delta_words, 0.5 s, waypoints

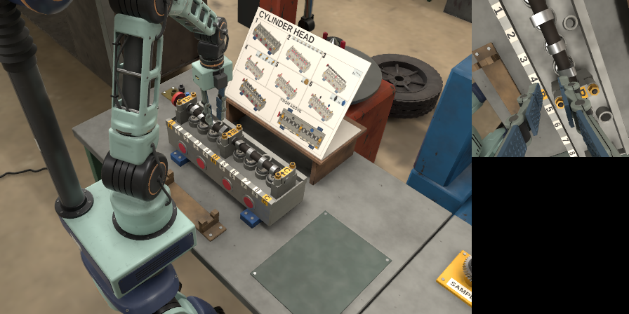R -61 873 1039, 0 100 0, 83 0 56, 26. Base. Camera 1120, 0 71 70, 100 0 0

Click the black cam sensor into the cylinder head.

R left 1 ccw 1 B499574500
